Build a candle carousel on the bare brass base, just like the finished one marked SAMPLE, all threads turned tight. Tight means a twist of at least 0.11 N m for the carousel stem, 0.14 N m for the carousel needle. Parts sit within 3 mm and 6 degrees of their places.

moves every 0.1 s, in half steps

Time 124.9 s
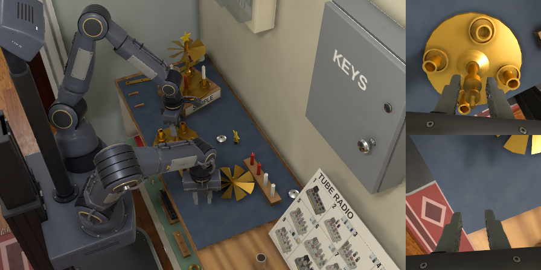C547 R489814476500600501600500506029e443714429 L465824563500600500476500403033e408713574

L497502500500388500500
L497502500500386500500
L497502500500388500500
L499502501500384500500
L499500501500384500500e499492455
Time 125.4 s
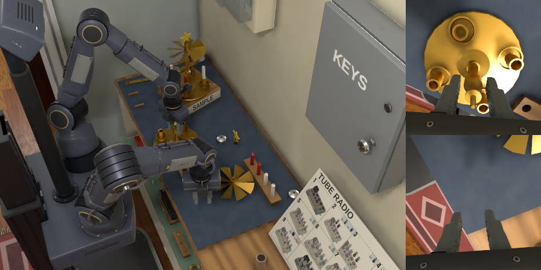C547 R489814476500600501600500506029e443714429 L465824563500600500581500442033e409711565

L497500500501386499500
L499502499501386499500
L497502500500384500500
L499502501500412500500
L499502501500458500500
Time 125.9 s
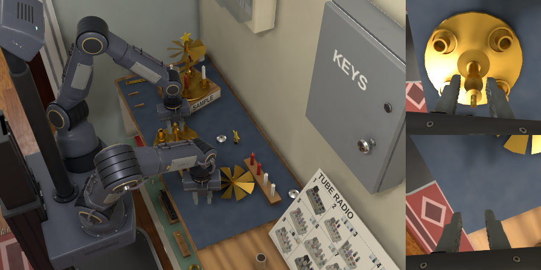C547 R489814476500600501600500506029e443714429 L465824563500600500595500531033e410711553

hold
hold
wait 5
L497504500500500500482
hold
hold
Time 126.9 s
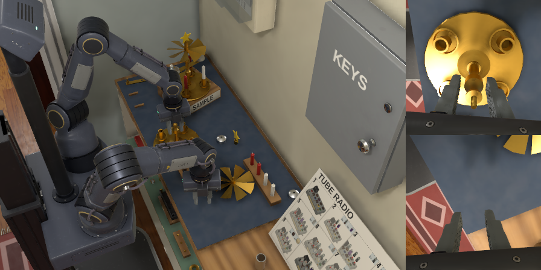C547 R489814476500600501600500506029e443714429 L464824563500600500595500532028e411711552

hold
L497500500
hold
L497500500500524500500
L497500500500568500500
L497500500500596500500
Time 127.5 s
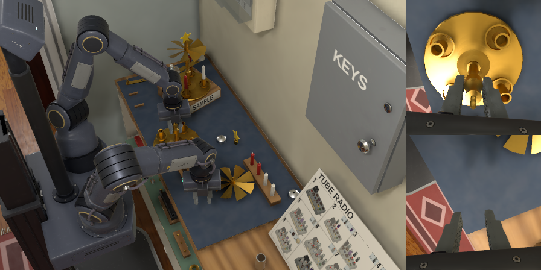C547 R489814476500600501600500506029e443714429 L465824563500600500600500509023e410711555

L497500500500608500500
L497500500500606500500
L499500499499606501500
L499500499499606501500
L499500499500606500500
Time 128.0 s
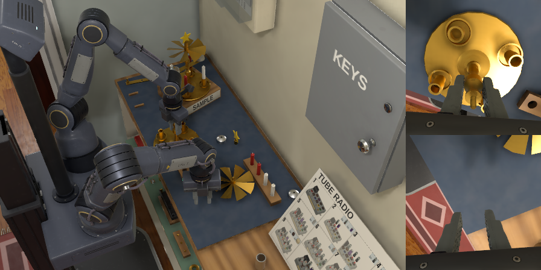C547 R489814476500600501600500506029e443714429 L464824563500600500559500420023e409711566

L499500499500604500500
L499500499499606501500
L499500499499606501500
L499500499499608499500
L499500499499608499500
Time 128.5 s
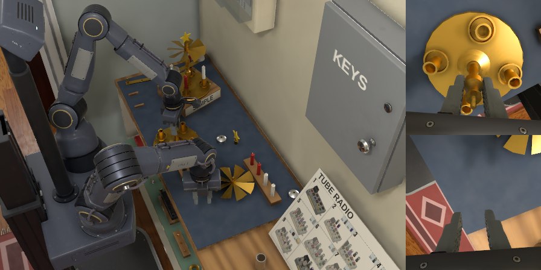C547 R489814476500600501600500506029e443714429 L464824563500600500462500407023e408713575

L499500499499604501500
L499500499499606501500
L499500499499608499500
L499500499499608499500
L499500499499608501500
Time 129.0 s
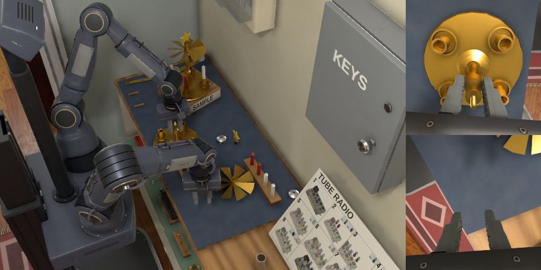C547 R489814476500600501600500506029e443714429 L465824563500600500404500472023e408716583

L499500499500608500500
L497500497500608500500
L499500499500608500500
L499502499499606499500
L499502501500594500500
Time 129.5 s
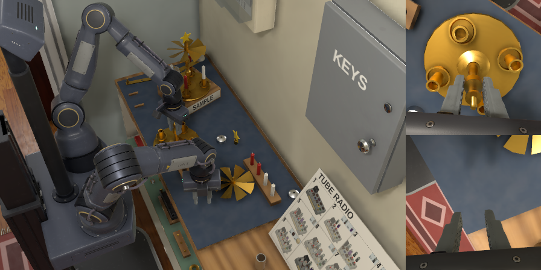C547 R489814476500600501600500506029e443714429 L464824563500600500433499574024e408720590

L500502500499564499500
L499502499500536500500
L499502499500516500500
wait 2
R497502500500500500496 L499502499500502500510
L499502499500502500509
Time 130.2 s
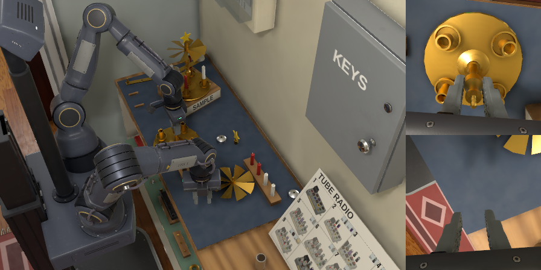C547 R489814476500600501600500506029e443714429 L465824563500600500459500591023e408721592

hold
hold
L497502500
hold
R503498506 L497492500
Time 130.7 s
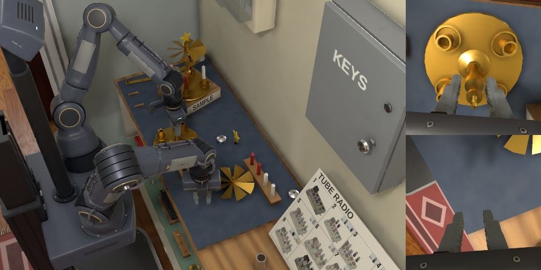C547 R489814476500600501600500506025e443714429 L465824563500600500460500592032e408721592

R512494517 L497474500
R523494534 L497456500
R538496550 L497442500
R549500564 L499446501500498500500
R557504577 L497462500500494500500
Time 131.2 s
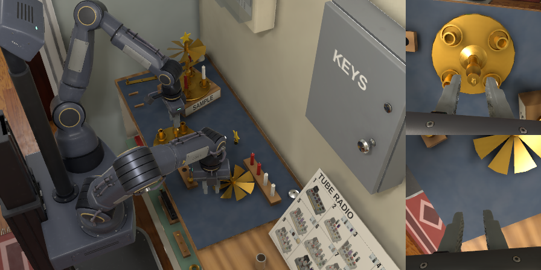C547 R498813487500600500600500506025e456720431 L464812563500600500460500591032e402717591

R562506585e587548542 L489478509500488500500
R565506588e583550552 L478490520500482500500
R564506587e572548561 L464498535499474501500
R564506584 L451500545500466500500
R564508587 L444502552500460500500
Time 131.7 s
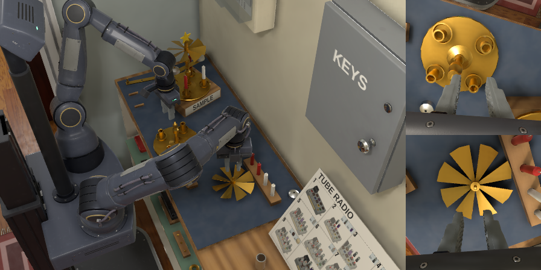C547 R516814511499600500600501506025e478734446 L457808570500600500441500581032e391714590

R561510584 L442502555500458500500
R556512574 L443502553500460500500
R549514564 L443504553500460500500
R538516547 L443504553500458500500
R526518533 L442504555500458500500
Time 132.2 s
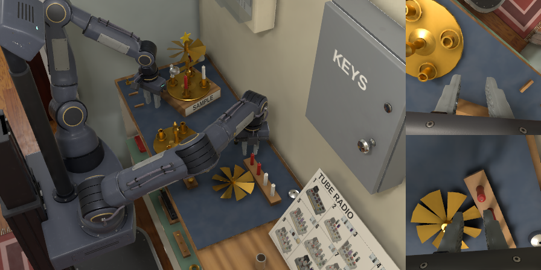C547 R531817530500600500600500506025e488746465 L442809585500600500415501552032e375710586

R516514521 L442504555500458500500
L443504553501458501500
R500502500 L443504553501460501500
L444504552500460500500
L443506553500458500500
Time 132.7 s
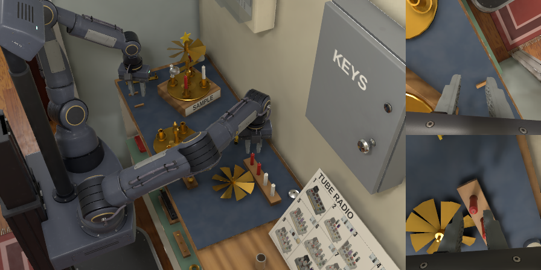C547 R533819533500600500600500506025e489748469 L427810600501600499401501515032e365708581

L443508553501458501500
L444510552501460501500
L449510550500462500500
L455512540500470500500
L465516530501482501500
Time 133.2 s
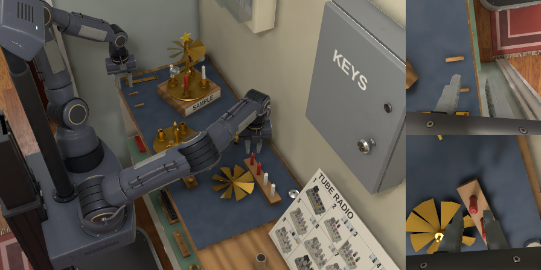C547 R533819533500600500600500506025e489748469 L414812613501600499402500481032e362708578

L479516519
L490508507
L496502501500500500500
hold
L500502497
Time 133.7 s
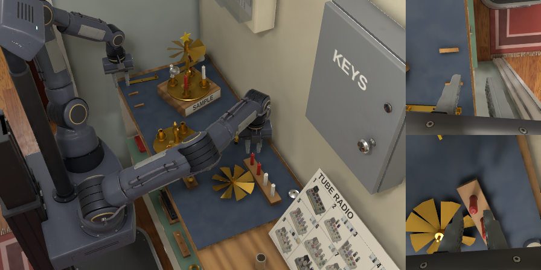C547 R533819533500600500600500506025e489748469 L410814617500600500403500476032e362708578

R499508499
R500522500499502501500
R499532501
R499536501e509518503
R497534497
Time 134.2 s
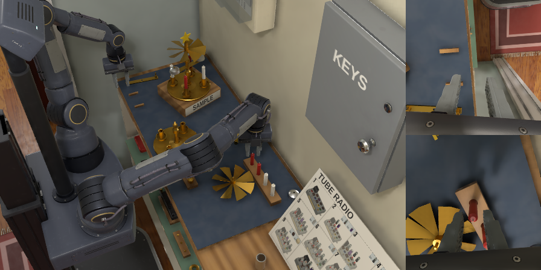C547 R533825533500600500600500505025e490751470 L411814617500600500403500476032e362708578

R497526497
R499516499
hold
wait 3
R499500499500500500482
hold
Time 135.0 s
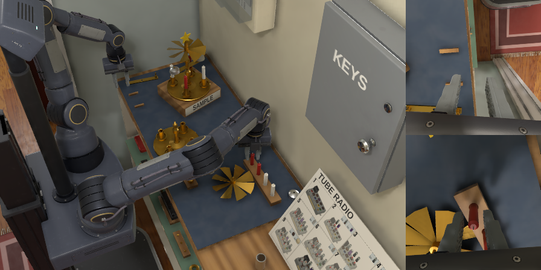C547 R533829533500600500600501505025e491753469 L411814617500600500403500476032e362708578

hold
hold
hold
hold
R500500497
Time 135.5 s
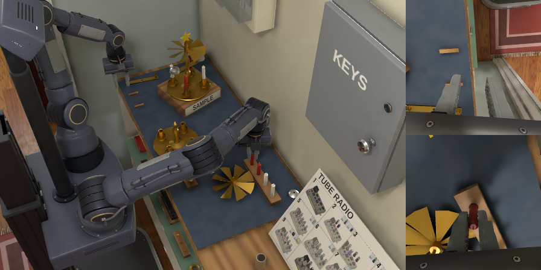C547 R533828533499600500600501505012e491753470 L411814617500600500403500476032e362708578

R500492497
R499482499
R497476500
R499474499
R499472499
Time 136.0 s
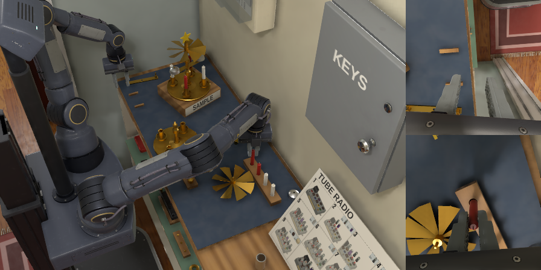C547 R533823533500600500600500505012e490751469 L411814617500600500403500476032e362708578

R496474499
R485478505
R472482512
R451486519
R433488527
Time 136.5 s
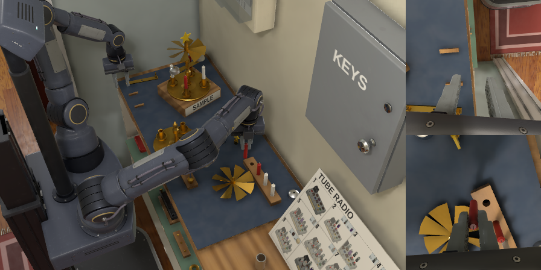C547 R525817536500600500600500505012e487746469 L411814617500600500403500476032e362708578

R416486535
R405488541e482474513
R399488544e481476517
R398490543e478476523 L499502499
R399490541499500501500e476476527
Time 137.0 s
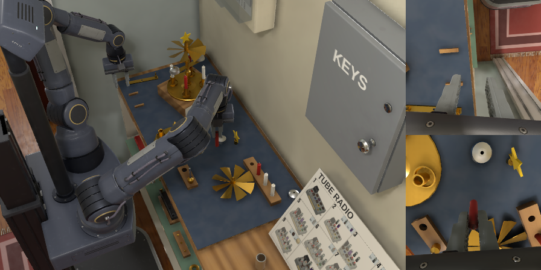C547 R499814548500600499600500505012e482739473 L411814617500600500403500476032e362708578

R405492538e478480532
R419496535e481484529
R435500527e486490523
R451502519
R465504513
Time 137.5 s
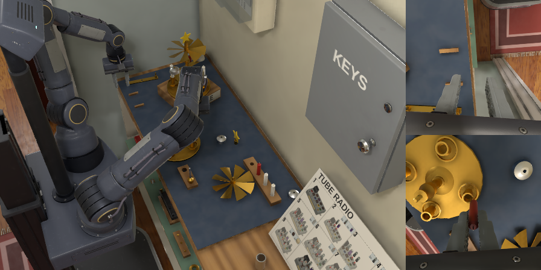C547 R481813557499600499600501505012e477735481 L411814617500600499403500476032e363708578

R480504506
hold
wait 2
R500502497
hold
R500502494
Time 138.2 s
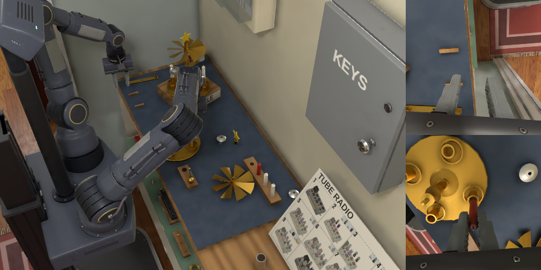C547 R479813557499600499600501505012e477735482 L411814617500600499403500476032e363708578

hold
hold
hold
R497512500
R497522500
